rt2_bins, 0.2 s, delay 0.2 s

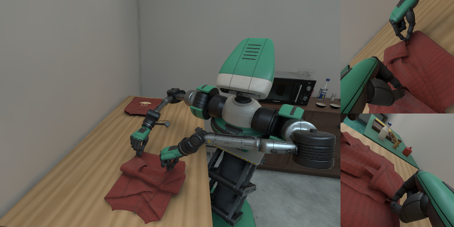R 457 -330 853, 33 9 -94, 91 23 34, 0, tips 16 40 123, 17 54 124, 6 45 63, -10 43 56, -22 41 51. L 462 -127 893, 2 -6 -100, -34 94 -6, 0, tips 14 -39 125, 17 -51 125, 6 -45 62, -10 -43 56, -22 -42 51. Base. Camera 939 264 1434, -70 -58 -42, -66 75 4

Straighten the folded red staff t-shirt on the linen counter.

0 128 128 128 128 128 128 255 128 128 128 128 128 128 128 128 128 128 128 128 128 128 128 126 119 123 140 133 128 255 128 128 128 128 128 128 128 128 128 128 128 128 128 128 128 128 128 128
